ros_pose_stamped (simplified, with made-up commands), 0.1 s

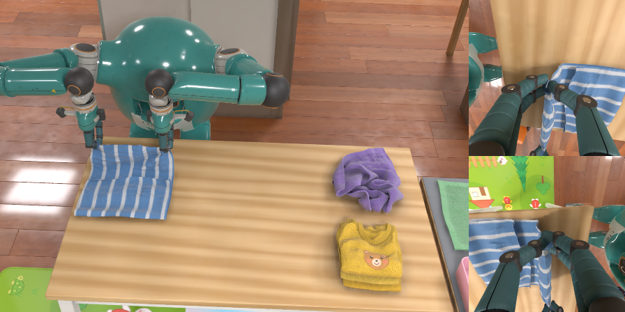R 429 -142 873, -12 0 -99, -99 0 12, 0, tips 0 -5 145, 12 -1 145, -12 4 147. L 429 59 873, -10 0 -99, 99 1 -10, 0, tips 0 9 146, 12 -4 147, -12 -7 147. Base. Camera 1665 271 1993, -73 -1 -68, -3 100 2
right_pose: {position: {x: 0.4286, y: -0.1423, z: 0.8725}, orientation: {x: 0.706, y: -0.705, z: -0.042, w: 0.042}}
right_gripper: {position: 0.0000}
right_thumb: {thumb_x: 0.0000, thumb_y: -0.0051, thumb_z: 0.1449}
right_index: {index_x: 0.0115, index_y: -0.0009, index_z: 0.1452}
right_middle: {middle_x: -0.0115, middle_y: 0.0041, middle_z: 0.1468}
left_pose: {position: {x: 0.4291, y: 0.0587, z: 0.8729}, orientation: {x: -0.701, y: -0.711, z: 0.035, w: 0.038}}
left_gripper: {position: 0.0000}
left_thumb: {thumb_x: 0.0000, thumb_y: 0.0093, thumb_z: 0.1457}
left_index: {index_x: 0.0115, index_y: -0.0044, index_z: 0.1468}
left_middle: {middle_x: -0.0115, middle_y: -0.0068, middle_z: 0.1473}
base: {forward: 0.0000, left: 0.0000, turn_left: 0.000}

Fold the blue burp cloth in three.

right_pose: {position: {x: 0.4560, y: -0.1436, z: 0.8815}, orientation: {x: 0.706, y: -0.705, z: -0.051, w: 0.052}}
right_thumb: {thumb_x: 0.0000, thumb_y: 0.0039, thumb_z: 0.1407}
right_index: {index_x: 0.0115, index_y: -0.0050, index_z: 0.1431}
right_middle: {middle_x: -0.0115, middle_y: -0.0043, middle_z: 0.1435}
left_pose: {position: {x: 0.4557, y: 0.0593, z: 0.8819}, orientation: {x: -0.701, y: -0.710, z: 0.044, w: 0.051}}
left_thumb: {thumb_x: 0.0000, thumb_y: -0.0022, thumb_z: 0.1408}
left_index: {index_x: 0.0115, index_y: 0.0033, index_z: 0.1434}
left_middle: {middle_x: -0.0115, middle_y: 0.0030, middle_z: 0.1432}
base: {forward: 0.0001, left: 0.0000, turn_left: 0.000}
